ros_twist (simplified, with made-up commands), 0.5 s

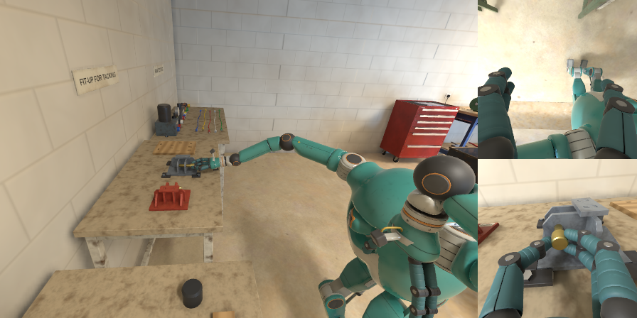R 792 -543 44, 98 -4 -18, -4 -100 -1, 14, tips 0 -14 145, 12 17 146, -12 16 145. L 335 307 224, 0 0 -100, 0 -100 0, 126, tips 0 75 145, 12 -74 147, -12 -74 147. Base. Camera 697 572 619, -12 -90 -43, -99 11 5

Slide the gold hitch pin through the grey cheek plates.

right_twist: {linear: {x: 0.024, y: 0.000, z: -0.001}, angular: {x: 0.00, y: 0.00, z: 0.00}}
right_gripper: {position: 0.001}
right_thumb: {thumb_x: 0.000, thumb_y: 0.000, thumb_z: 0.000}
right_index: {index_x: 0.000, index_y: 0.000, index_z: 0.000}
right_middle: {middle_x: 0.000, middle_y: 0.000, middle_z: 0.000}
left_twist: {linear: {x: 0.000, y: 0.000, z: 0.000}, angular: {x: 0.00, y: 0.00, z: 0.00}}
left_gripper: {position: 0.126}
left_thumb: {thumb_x: 0.000, thumb_y: 0.000, thumb_z: 0.000}
left_index: {index_x: 0.000, index_y: 0.000, index_z: 0.000}
left_middle: {middle_x: 0.000, middle_y: 0.000, middle_z: 0.000}
cmd_vel: {linear: {x: 0.000, y: 0.000}, angular: {z: 0.000}}
